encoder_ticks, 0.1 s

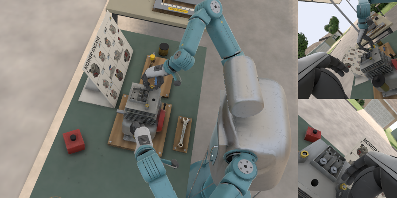R joints 151 37 -112 127 86 -76 94, 475 -131 1019, 0 0 -100, 99 -11 0, 22, tips 15 28 124, 21 65 126, 4 65 125. L joints 106 65 -54 105 123 -73 -20, 479 211 1127, 13 -32 -94, -35 87 -34, 82, tips 15 2 125, 21 -96 126, 4 -96 125. Torso joints 186. Base. Camera 459 779 2169, 1 -59 -81, -99 -14 9
3762,2464,774,3490,3032,1181,3120,22,15,28,124,21,65,126,4,65,125,3253,2787,1439,3242,3449,1220,1822,82,15,2,125,21,-96,126,4,-96,125,186,0,0,2048

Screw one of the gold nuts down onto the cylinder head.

3723,2579,793,3493,3049,1327,2758,22,15,28,124,21,65,126,4,66,125,3253,2787,1439,3242,3449,1219,1821,82,15,2,125,21,-96,126,4,-96,125,186,0,0,2048
